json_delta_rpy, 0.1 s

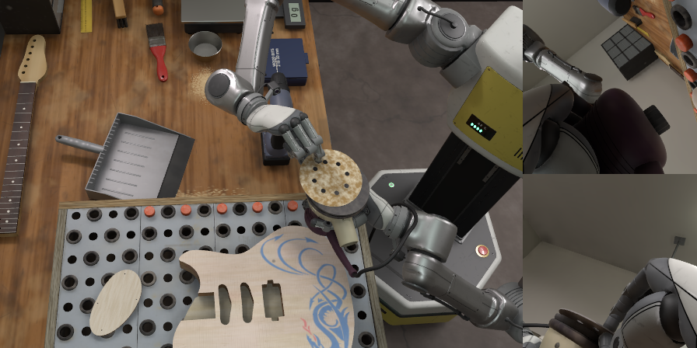R 560 -230 447, 13 90 -42, 5 42 91, 0, tips 18 42 123, 19 58 124, 7 47 80, -11 44 71. L 595 -193 352, 82 -58 1, 58 82 -1, 25, tips 14 -24 132, 25 -69 134, 6 -61 134, -10 -80 130. Camera 1065 -9 1342, -41 -27 -87, -65 76 7

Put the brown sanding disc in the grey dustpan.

{"right": {"thumb": {"thumb_x": 0.0, "thumb_y": 3.0, "thumb_z": -1.3}, "index": {"index_x": -0.4, "index_y": -2.2, "index_z": -1.6}, "middle": {"middle_x": 0.0, "middle_y": 0.0, "middle_z": -1.1}}, "left": {"grip": 0.10}}
